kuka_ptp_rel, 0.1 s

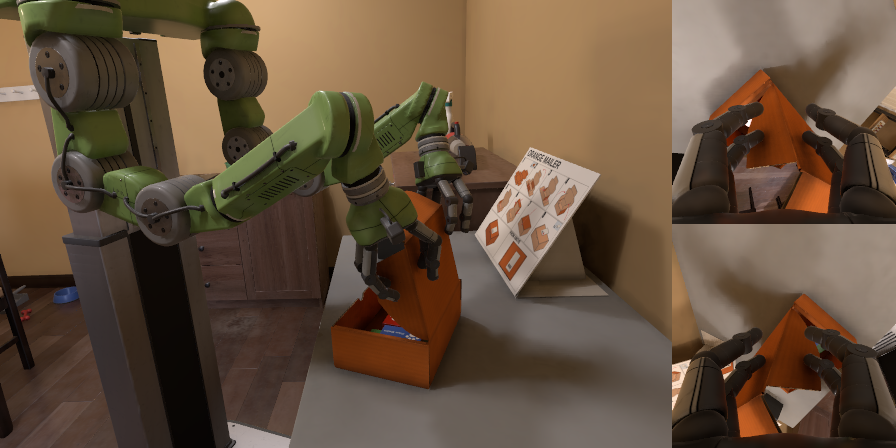R joints 0 -9 71 58 151 131 -75, 566 -121 985, 24 31 -92, -78 -50 -38, 46, tips 18 -31 147, 18 31 146, -18 32 147, -18 -31 147. L joints 1 4 51 68 77 -141 -158, 582 114 986, 21 -35 -91, 70 -60 39, 46, tips 19 31 147, 18 -31 147, -18 -32 146, -18 31 147. Torso joints 725. Base. Camera 722 -707 1255, -40 87 -29, 92 39 -7

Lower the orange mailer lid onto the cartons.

R: PTP_REL {A1 -0.40, A2 -2.79, A3 -0.51, A4 2.88, A5 1.24, A6 -2.51, A7 -1.00}
L: PTP_REL {A1 0.18, A2 -2.39, A3 -1.79, A4 4.30, A5 -1.61, A6 2.43, A7 -4.45}
L: GRIP(46.1)
